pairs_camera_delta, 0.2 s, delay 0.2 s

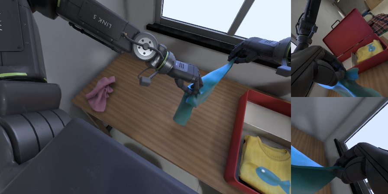R 308 -128 448, -17 27 95, -49 -86 16, 0, tips 13 38 103, 18 48 105, 3 45 105, -11 42 102, -23 43 92. L 142 -16 411, 38 59 71, -89 3 45, 0, tips 14 -41 101, 18 -46 105, 3 -49 105, -11 -46 101, -23 -45 92. Base. Head 30 56. Camera 616, 0 -56 -83

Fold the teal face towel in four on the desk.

R: position x=-48 y=+1 z=+70 rotation rx=-0.3 ry=-0.3 rz=-0.4 thumb thumb_x=+2 thumb_y=+17 thumb_z=-9 index index_x=-1 index_y=-12 index_z=-4 middle middle_x=+1 middle_y=-6 middle_z=-3 ring ring_x=+0 ring_y=+1 ring_z=+0 little little_x=+0 little_y=+0 little_z=+0 | L: position x=-46 y=+3 z=+71 rotation rx=+0.1 ry=-0.7 rz=+0.4 thumb thumb_x=+1 thumb_y=-12 thumb_z=-7 index index_x=-1 index_y=+9 index_z=-4 middle middle_x=+1 middle_y=+6 middle_z=-2 ring ring_x=+0 ring_y=+0 ring_z=+0 little little_x=+0 little_y=+0 little_z=+0 | base forward=+0 left=+0 turn_left=+0.0
